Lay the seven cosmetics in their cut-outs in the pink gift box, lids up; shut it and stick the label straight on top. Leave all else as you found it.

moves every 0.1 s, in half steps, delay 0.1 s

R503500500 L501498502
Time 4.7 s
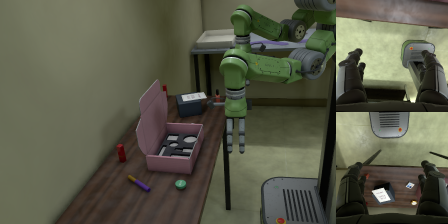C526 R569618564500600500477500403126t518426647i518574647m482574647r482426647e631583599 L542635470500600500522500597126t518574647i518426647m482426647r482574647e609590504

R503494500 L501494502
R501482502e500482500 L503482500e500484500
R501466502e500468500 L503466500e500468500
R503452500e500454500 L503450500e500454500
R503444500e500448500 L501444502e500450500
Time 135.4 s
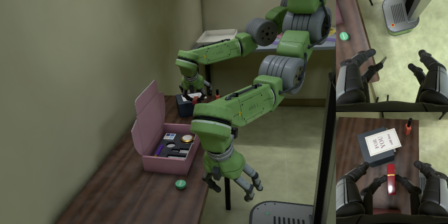C526 R520634560512582556598500479100t518441647i518557647m482513648r482482647e586568544 L529631402518593531585501447095t519567647i518456647m482471646r482549646e571573440

B475516500
B487508500
hold
hold
hold
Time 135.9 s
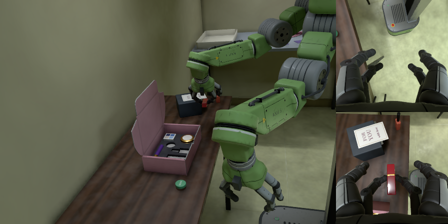C526 R525634555512582556598500479100t518441647i518557647m482513648r482482647e591568538 L535631397518594530585501447095t519567647i518456647m482471646r482549646e577573434

hold
R505496496
hold
hold
hold
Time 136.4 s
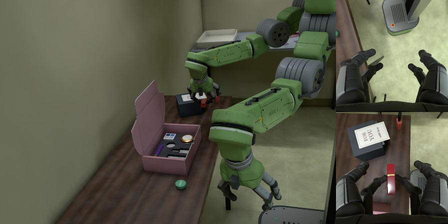C526 R525634555512582556598500479100t518441647i518557647m482513648r482482647e591568538 L535631397518593531585501447095t519567647i518456647m482471646r482549646e576573434

hold
hold
R499500496497496500500
R497498487497492500500
R492498478494486499500
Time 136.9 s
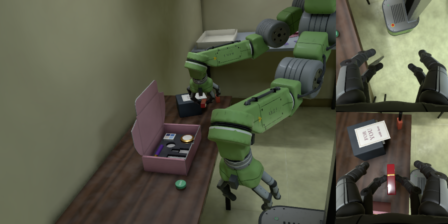C526 R524634554511583555598500482100t518441647i518557647m482513648r482482647e591568538 L534631397519594530585500447095t519567647i518456647m482471646r482549646e576573434

R486500470493480498500
R477502459490472498500
R472502450489468499500
R470502447487464500500
R470504444490462500500
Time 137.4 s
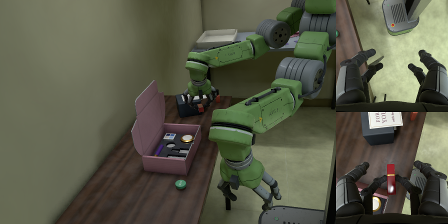C526 R518635543499587549600497506100t518441647i518557647m482513648r482482647e591568536 L534631397518593530585500447095t519567647i518456647m482471646r482549646e576573434

R472504443490460500500
R472502443491460502500
R470502444493460501500
R470502444494460502500
R469502443495460504500
